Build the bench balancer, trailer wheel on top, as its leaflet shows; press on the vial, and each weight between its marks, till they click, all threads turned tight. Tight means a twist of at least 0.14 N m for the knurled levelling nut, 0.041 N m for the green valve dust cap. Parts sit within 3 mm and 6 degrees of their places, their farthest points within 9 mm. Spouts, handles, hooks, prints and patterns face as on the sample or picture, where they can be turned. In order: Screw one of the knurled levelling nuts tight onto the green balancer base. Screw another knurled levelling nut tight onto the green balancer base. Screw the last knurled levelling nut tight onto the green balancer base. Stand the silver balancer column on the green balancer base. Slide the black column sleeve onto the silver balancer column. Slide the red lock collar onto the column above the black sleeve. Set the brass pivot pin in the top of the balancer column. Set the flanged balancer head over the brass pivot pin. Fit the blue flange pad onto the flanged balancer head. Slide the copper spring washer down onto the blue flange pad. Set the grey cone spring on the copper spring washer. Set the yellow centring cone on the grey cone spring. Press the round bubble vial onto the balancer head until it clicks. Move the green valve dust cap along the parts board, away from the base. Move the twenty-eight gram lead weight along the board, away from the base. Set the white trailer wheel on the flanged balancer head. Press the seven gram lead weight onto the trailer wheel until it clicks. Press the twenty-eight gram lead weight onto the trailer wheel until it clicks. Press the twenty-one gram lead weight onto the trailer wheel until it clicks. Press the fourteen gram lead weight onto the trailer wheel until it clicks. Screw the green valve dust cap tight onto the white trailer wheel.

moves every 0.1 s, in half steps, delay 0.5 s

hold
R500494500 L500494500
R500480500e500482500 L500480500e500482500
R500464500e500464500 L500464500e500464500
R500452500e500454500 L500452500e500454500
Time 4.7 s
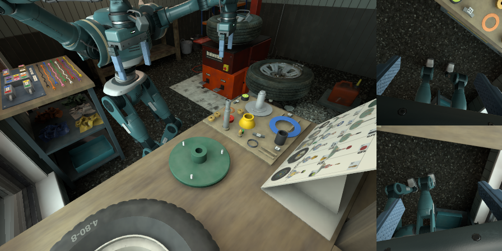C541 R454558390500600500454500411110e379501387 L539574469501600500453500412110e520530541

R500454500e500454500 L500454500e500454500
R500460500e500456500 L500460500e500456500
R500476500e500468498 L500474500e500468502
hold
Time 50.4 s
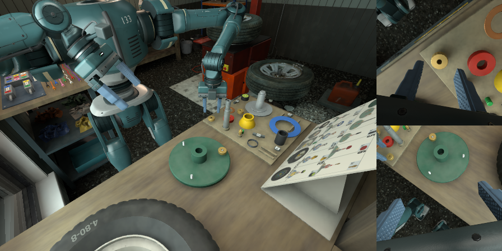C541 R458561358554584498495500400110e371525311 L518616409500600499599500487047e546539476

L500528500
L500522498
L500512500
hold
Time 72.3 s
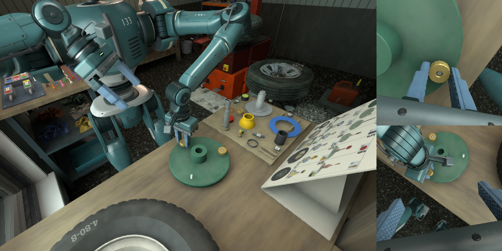C541 R458561358554584498495500400110e371526311 L489623370501600500419501559038e536532415

L500500500500390500500
L500500500500388500500e500504500
L500500500500388500500
L500500500500388500500
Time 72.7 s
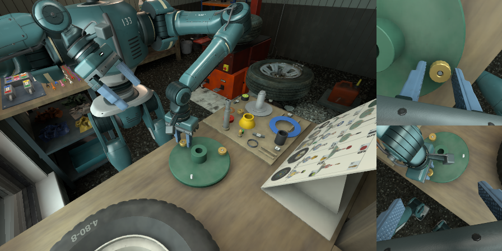C541 R458561358554584498495500400110e371526311 L488623370501600500409501541039e536533415

L500500500500388500500
L500500500500390500500
L500500500500388500500e500502500
L500500500500388500500
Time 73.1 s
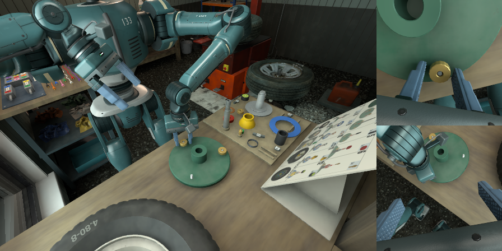C541 R458561358554584498495500400110e371526311 L488623370501600500407501463039e537534415

L500500500500388498500
L500502500500388500500
L500500500500388500500
L500500500500388500500e505510503
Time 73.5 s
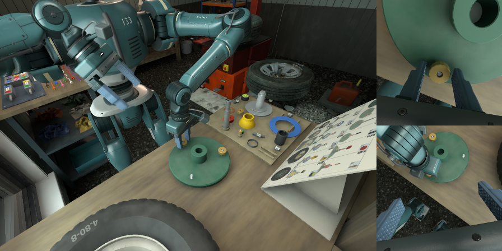C541 R458561358554584498495500400110e371526311 L488623370501600500461500408039e537536416

L500500500500388498500
L500500500500388498500
L500500500500390500500e503504504
L500500500500390500500
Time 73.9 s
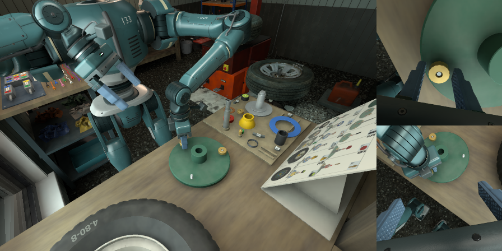C541 R458561358554584498495500400110e371526311 L488623370501600500539500408039e538538417

L500500500500388500500
L498500500500388500500
L500500500500388500500
L500500500500388498500e500510502
